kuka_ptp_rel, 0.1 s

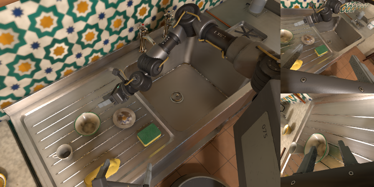R joints 80 54 -109 108 -11 -39 -47, 637 -293 1012, 78 19 -59, -9 -91 -41, 50. L joints 70 36 -50 117 -61 16 -91, 461 32 1229, -7 -88 -46, -99 0 16, 110. Torso joints 849. Camera 403 200 1851, 8 -55 -83, -99 -14 0

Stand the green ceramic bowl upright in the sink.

R: PTP_REL {A1 -0.48, A2 -1.29, A3 0.16, A4 -2.03, A5 0.48, A6 1.65, A7 -0.60}
L: PTP_REL {A1 0.01, A2 -0.01, A3 0.00, A4 0.05, A5 0.00, A6 -0.04, A7 0.05}
